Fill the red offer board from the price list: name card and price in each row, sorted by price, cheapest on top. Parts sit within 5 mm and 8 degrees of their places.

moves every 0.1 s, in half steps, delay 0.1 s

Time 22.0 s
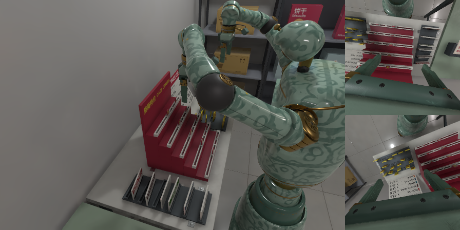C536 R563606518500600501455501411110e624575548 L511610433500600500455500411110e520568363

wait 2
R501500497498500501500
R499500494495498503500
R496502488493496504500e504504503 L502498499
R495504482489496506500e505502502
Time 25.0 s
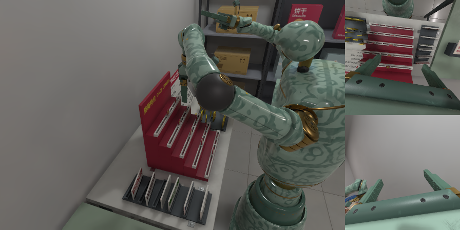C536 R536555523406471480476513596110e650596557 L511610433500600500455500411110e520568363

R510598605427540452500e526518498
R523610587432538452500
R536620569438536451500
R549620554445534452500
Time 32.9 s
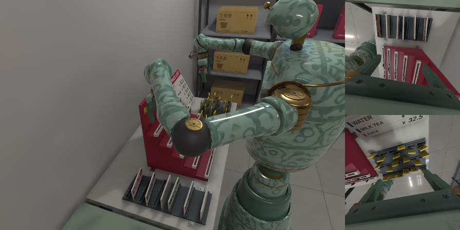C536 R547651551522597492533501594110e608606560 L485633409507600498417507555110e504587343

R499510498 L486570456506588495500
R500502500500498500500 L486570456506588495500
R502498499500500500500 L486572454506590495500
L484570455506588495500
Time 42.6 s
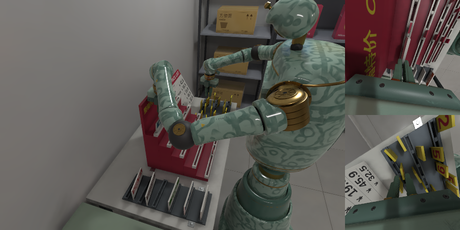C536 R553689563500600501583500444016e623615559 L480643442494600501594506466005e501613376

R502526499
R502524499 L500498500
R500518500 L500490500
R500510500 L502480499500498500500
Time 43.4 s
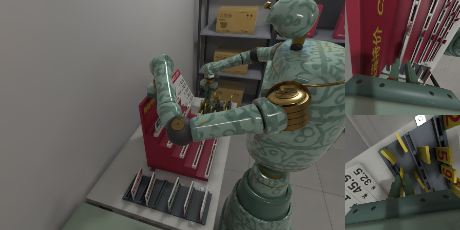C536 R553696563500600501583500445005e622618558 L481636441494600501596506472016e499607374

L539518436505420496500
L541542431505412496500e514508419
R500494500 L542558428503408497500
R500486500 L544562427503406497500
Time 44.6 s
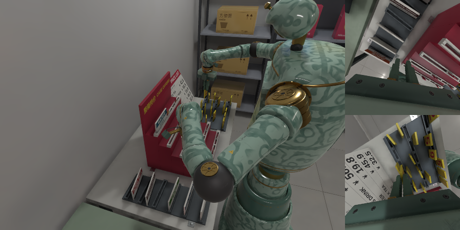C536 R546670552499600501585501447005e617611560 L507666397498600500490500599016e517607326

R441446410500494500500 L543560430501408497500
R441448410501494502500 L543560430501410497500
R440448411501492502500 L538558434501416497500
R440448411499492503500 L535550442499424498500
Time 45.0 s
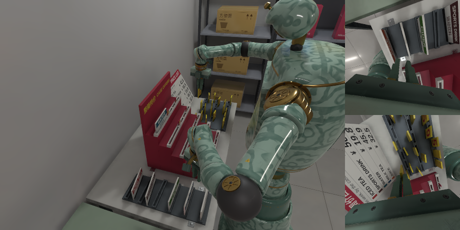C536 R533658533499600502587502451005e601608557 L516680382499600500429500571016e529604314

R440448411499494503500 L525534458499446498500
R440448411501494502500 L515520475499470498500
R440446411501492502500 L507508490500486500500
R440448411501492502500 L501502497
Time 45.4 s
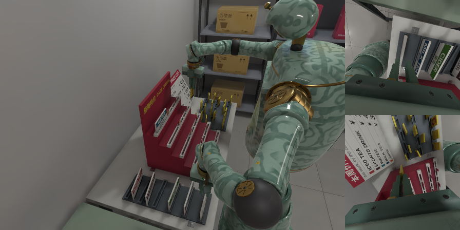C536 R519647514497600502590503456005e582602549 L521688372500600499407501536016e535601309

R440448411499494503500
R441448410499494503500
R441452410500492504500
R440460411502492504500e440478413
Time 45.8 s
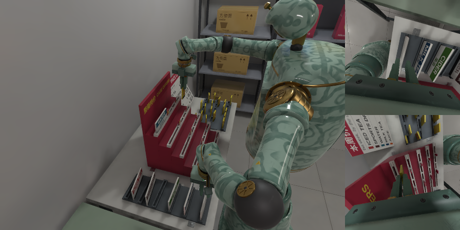C536 R506636494496600502592504461005e566593535 L522689372500600499406500534016e535601309

R441476415502494504500
R449490422499494503500
R464498446499496503500
R480500470499498503500
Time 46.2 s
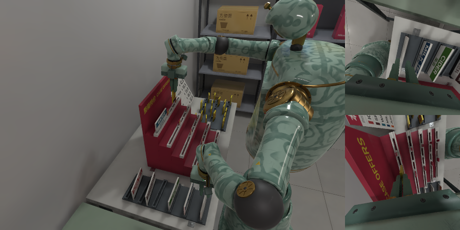C536 R493630476495600503594506466005e554589515 L521689372500600499406500534016e535601309

hold
R497500499
R500500500
hold
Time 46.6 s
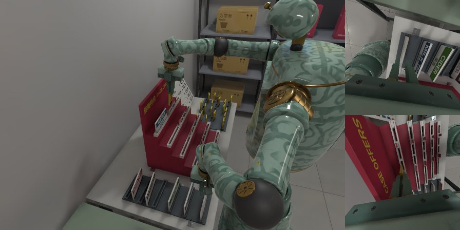C536 R491630472494600503594507466005e552589511 L522689372500600499406500534016e535601309

R503502501
R501510502
R499520503
R499534503503500501500
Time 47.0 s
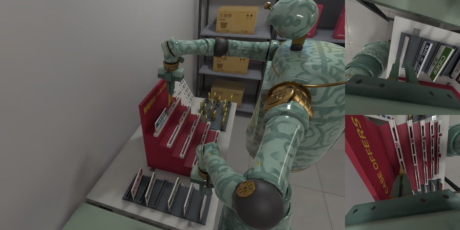C536 R491631472494600502594507466005e552590511 L522689372500600499406500534016e535601309

R500542504
R501538502
R501528502
R502522499
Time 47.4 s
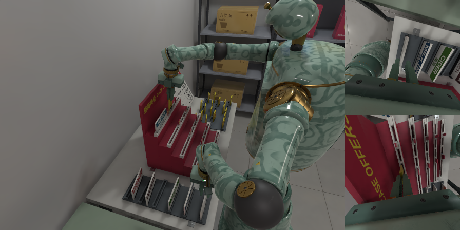C536 R490639472494600504594507467005e552595511 L521689372500600499406500534016e535601309

R500518500
R501512502
R501508502
hold
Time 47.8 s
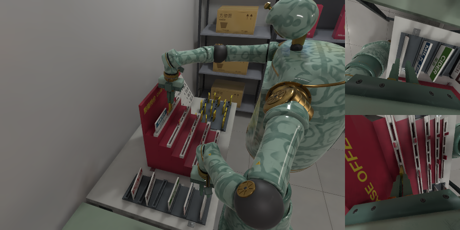C536 R490643472494600504594507467005e553597512 L521689372500600499406500534016e535601309

hold
R502502499500500500511
hold
R500500500
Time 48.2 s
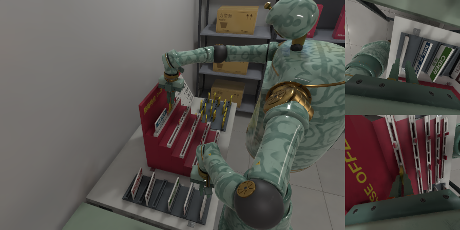C536 R490644472494600503594507467016e553598512 L521689372500600499406500534016e535601309

hold
R500496500
R502490499
R503480501
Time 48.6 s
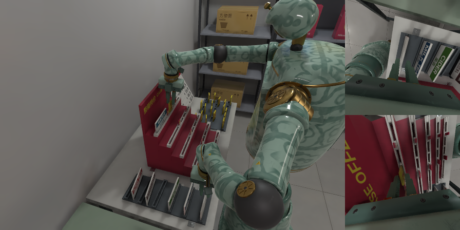C536 R490644472494600503594507467016e553598512 L521689372500600499406500534016e535601309

R506460504
R514444511
R532454532499498498500
R552482551
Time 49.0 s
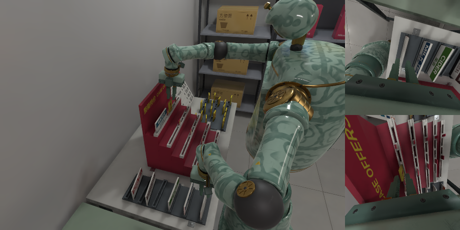C536 R492636474493600503594507466016e553593513 L521689372500600499406500534016e535601309

R567520564501498497500
R574550572500498496500
R574568572e563556581
R574574572498498496500
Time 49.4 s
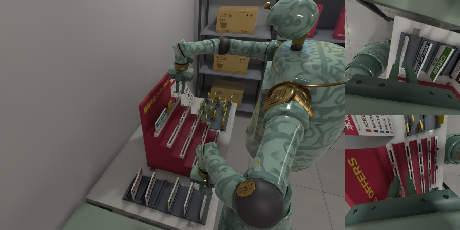C536 R505639486495600503595506468016e562595530 L522689372500600499406500534016e535601309

R576576571
R576574571500498496500
R574574572
R572574571499498498500
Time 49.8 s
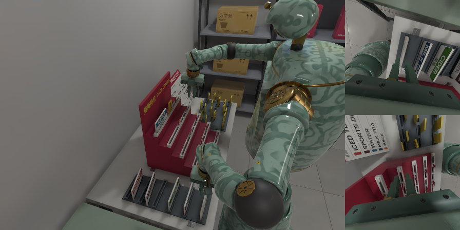C536 R521654501496600502595504469016e579607545 L522689372500600499406500534016e535601309

R572572571499498498500
R574572570498498496500
R574572570
R571570569501498497500
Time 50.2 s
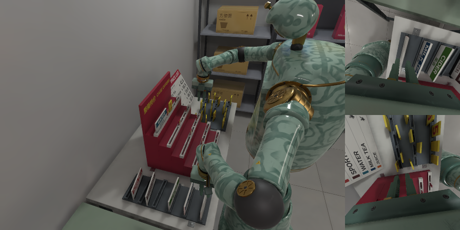C536 R536670517498600501596502471016e599615554 L522689372500600499406500534016e535601309

R569568565501498497500
R562562559499498498500
R545544545
R528526527
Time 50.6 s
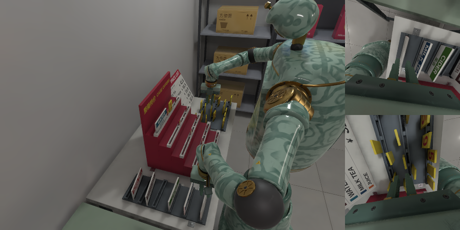C536 R551685531500600501596501473016e617618558 L522689372500600499406500534016e535601309

R511512510
R503502503
hold
hold
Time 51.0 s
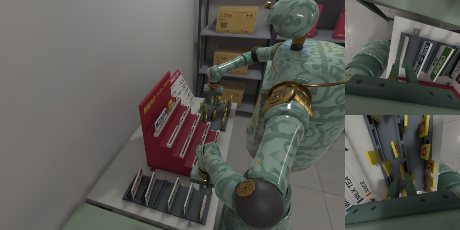C536 R555689534500600501596500473016e621618558 L521689372500600499406500534016e535601309

R500510500
R499520498500502500500
R501526497
R500524500
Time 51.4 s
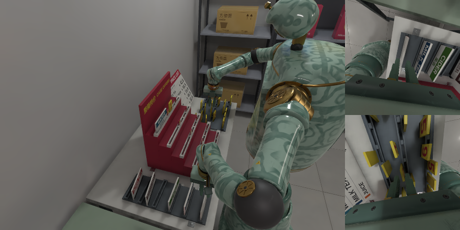C536 R555692534500600501596500472016e621619558 L522689372500600499406500534016e535601309

R500518500
R500512500
R500506500
R502502499502500499484
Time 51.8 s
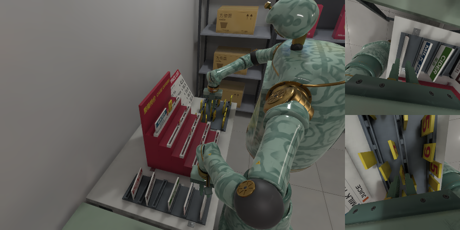C536 R555695534500600501596500472016e621621557 L522689372500600499406500534016e535601309

hold
R500498500500500500500
hold
hold
R500496500
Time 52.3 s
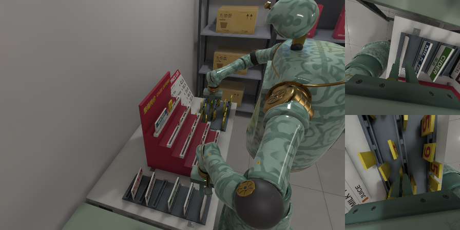C536 R555696534500600501596500472005e620622557 L522689372500600499406500534016e535601309

R500488500
R500466500
R497446497
R484428485
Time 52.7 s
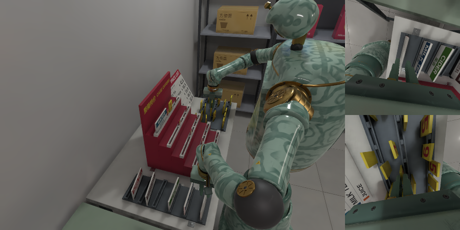C536 R555692534500600502596500472005e621620558 L521689372500600499406500534016e535601309

R470416474
R453416460500502500500
R441422448501502502500
R434424442
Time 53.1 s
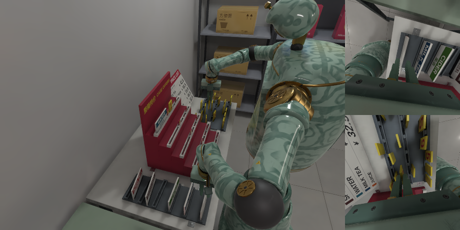C536 R548675529500600502596501471005e614615559 L522689372500600499406500534016e535601309

R431426441501502502500
R431426441
R431426441499502503500
R431426441
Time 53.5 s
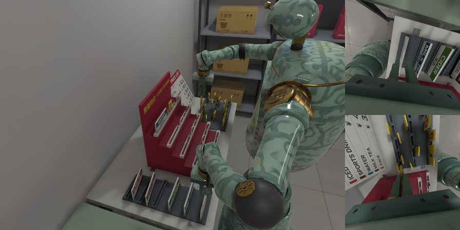C536 R534659517498600503595502470005e595609554 L521689372500600499406500534016e535601309

R431428439502500504500e419462458
R428432438502502504500
R426436435
R424440436500502504500
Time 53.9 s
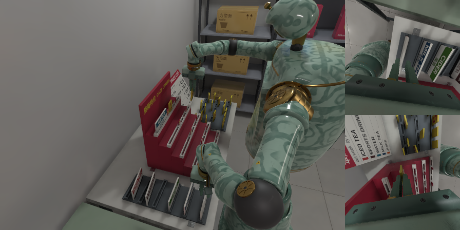C536 R518644504497600503595504469005e577600545 L522689372500600499406500534016e535601309

R424444436
R431454439500502504500
R436468446
R453484460
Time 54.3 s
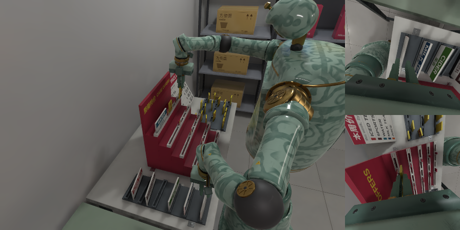C536 R502632490495600503594506467005e562591530 L521689372500600499406500534016e535601309

R471496476
R489500490
hold
R501500502
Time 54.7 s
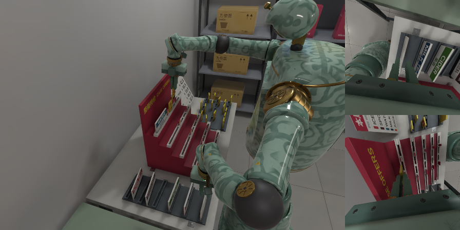C536 R495630484494600503594506467005e557589521 L521689372500600499406500534016e535601309

hold
R500502500
R502510499
R503522501
